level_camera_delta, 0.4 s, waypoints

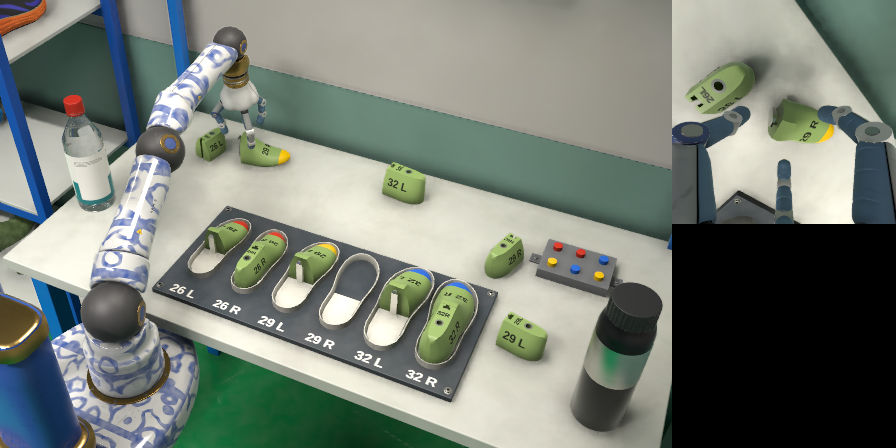R -215 1074 1599, 5 99 12, 98 -3 -18, 86, tips 0 -51 147, 44 25 147, -44 26 147. Base. Camera 1156, 0 65 76, 100 -1 0

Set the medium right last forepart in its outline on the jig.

R497546501495500502498t500502500i498499500m501499500 B500500500
